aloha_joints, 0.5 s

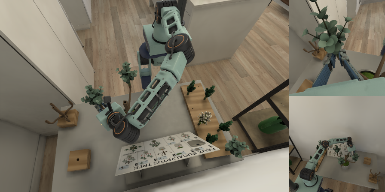R joints 4 80 -61 54 5 88 108, 412 -429 267, -74 -44 -51, -51 86 0, 11. Torso joints 409. Base. Camera 756 -263 843, -51 8 -86, 21 98 -3
[0.077, 1.392, -1.069, 0.936, 0.091, 1.539, 1.882, 0.08, 0.409, 0.000, 0.000, 0.000]

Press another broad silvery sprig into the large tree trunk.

[0.078, 1.390, -1.066, 0.939, 0.095, 1.534, 1.882, 0.22, 0.410, 0.000, 0.000, 0.000]
